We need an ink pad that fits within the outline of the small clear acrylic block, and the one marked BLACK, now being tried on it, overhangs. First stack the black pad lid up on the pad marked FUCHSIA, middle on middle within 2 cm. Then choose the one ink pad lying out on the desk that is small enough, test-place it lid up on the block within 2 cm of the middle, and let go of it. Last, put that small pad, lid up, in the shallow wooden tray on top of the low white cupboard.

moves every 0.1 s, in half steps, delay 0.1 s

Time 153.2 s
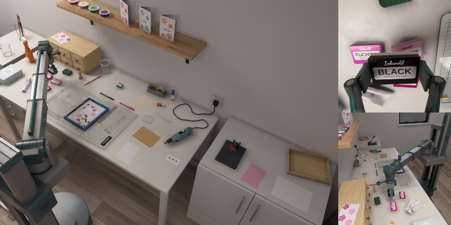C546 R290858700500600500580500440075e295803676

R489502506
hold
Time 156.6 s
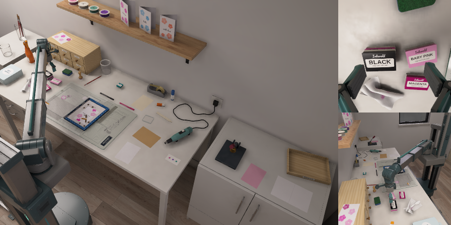C546 R288858706500600500581500441096e291803682

R650488477500498500500
R653494476500498500472
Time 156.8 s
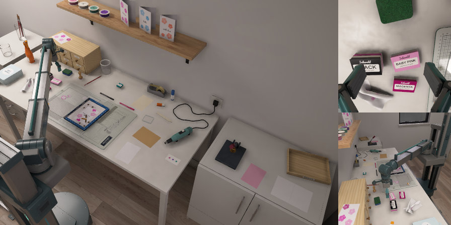C546 R300856705500600500581500441096e301801680

R653498476500496500500
R651500478
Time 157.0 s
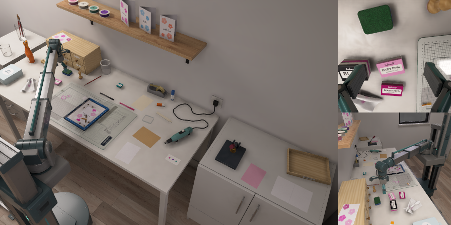C546 R312856703499600500581501442096e312801678

R650500477499496499500
R650500477
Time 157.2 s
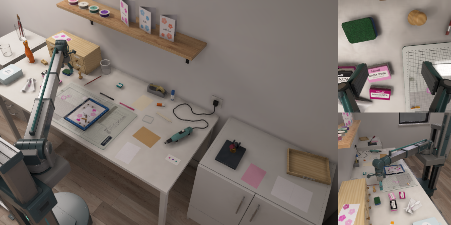C546 R324856701499600500582501443084e323801677

R651500478499496499500
R651500478
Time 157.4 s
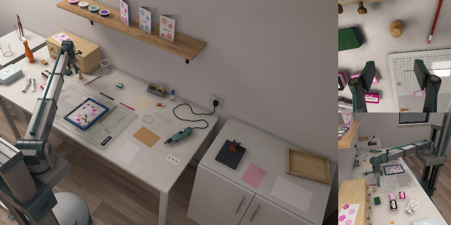C546 R332856700500600500582500443067e333801675

R651500478
R651500478501498499500
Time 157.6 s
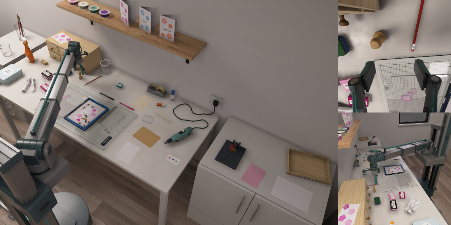C546 R347856698500600500583500444068e343801673

R651500478501496499500
R651502478
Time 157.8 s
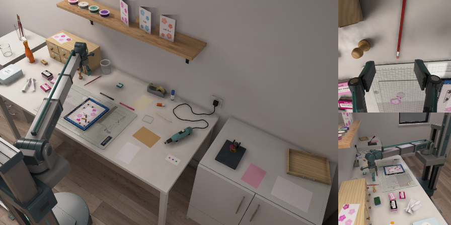C546 R359855696500600500583500445068e354801672

R653502476
R653504476500498500500
